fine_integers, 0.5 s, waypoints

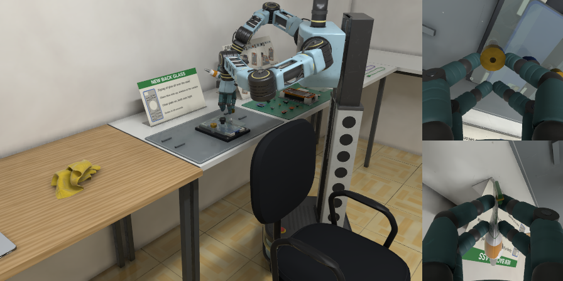R 466 -138 152, 44 16 -88, -40 92 -4, 0, tips 18 -4 129, 19 10 129, -19 13 129, -19 -11 130. L 419 136 85, 0 0 -100, 20 98 0, 22, tips 19 19 131, 19 -19 131, -19 -7 127, -19 7 128. Base. Camera 301 1733 685, 11 -90 -43, -99 -12 0
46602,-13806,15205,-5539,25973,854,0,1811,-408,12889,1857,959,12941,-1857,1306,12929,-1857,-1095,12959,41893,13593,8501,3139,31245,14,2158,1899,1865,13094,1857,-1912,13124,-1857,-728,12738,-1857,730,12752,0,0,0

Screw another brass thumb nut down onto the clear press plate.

46592,-13792,15233,-5539,25967,853,0,1787,592,12389,1957,-557,12226,-1757,-588,12028,-1757,700,12061,42017,13568,6958,3140,31255,15,676,1899,1165,12894,1957,-723,12726,-1857,-828,12738,-1857,830,12752,13,9,0
